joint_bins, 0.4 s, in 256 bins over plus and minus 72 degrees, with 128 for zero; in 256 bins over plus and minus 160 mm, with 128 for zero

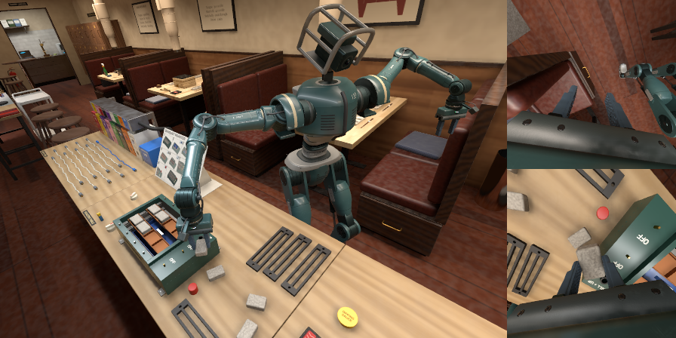R joints 45 99 -70 76 -77 68 -8, 280 -671 141, 0 0 -100, -28 -96 0, 39. L joints 50 123 -65 117 104 -72 -18, 222 536 239, -1 1 -100, -26 -97 0, 52. Torso joints 436. Base. Camera 921 -661 814, -80 26 -54, 37 93 -9

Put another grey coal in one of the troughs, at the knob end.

138 147 103 125 144 121 55 72 128 128 128 128 128 128 128 121 128 128 128 128
